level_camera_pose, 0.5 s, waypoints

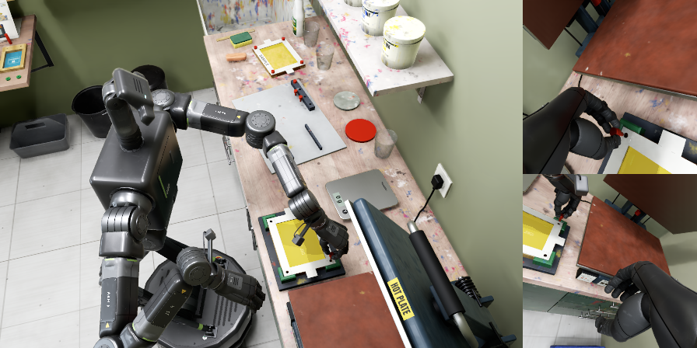R -102 1182 504, 0 100 0, 100 0 -10, 38, tips 15 20 124, 21 74 125, 4 74 126, -12 74 122, -28 76 109. L 158 1298 689, -1 100 1, -92 -1 38, 7, tips 14 -33 125, 24 -55 125, 6 -55 126, -10 -43 56, -22 -42 51. Base. Camera 1383, -4 79 61, 100 5 0
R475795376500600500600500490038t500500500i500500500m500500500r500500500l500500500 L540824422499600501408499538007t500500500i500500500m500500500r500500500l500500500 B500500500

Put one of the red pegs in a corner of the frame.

L540827422499600501408499538000t502482494i498507497m500510495
